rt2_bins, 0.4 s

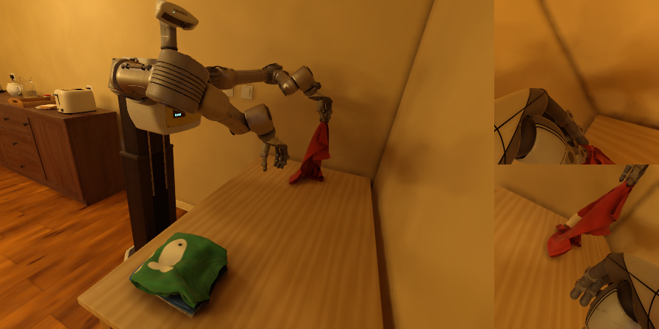R 525 34 963, -1 0 -100, 41 91 0, 53, tips 13 16 134, 25 85 136, 6 85 135, -11 86 131. L 652 377 1114, 21 0 -98, -57 -81 -13, 0, tips 19 -50 132, 25 -62 136, 7 -60 135, -11 -56 131. Base. Camera 777 -768 1313, -37 84 -39, 90 43 8

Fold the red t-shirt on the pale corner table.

0 128 128 128 128 128 128 125 128 128 128 128 128 128 128 128 128 128 128 128 132 119 174 143 109 96 255 128 128 128 128 128 128 128 128 128 128 128 128 128 128 128
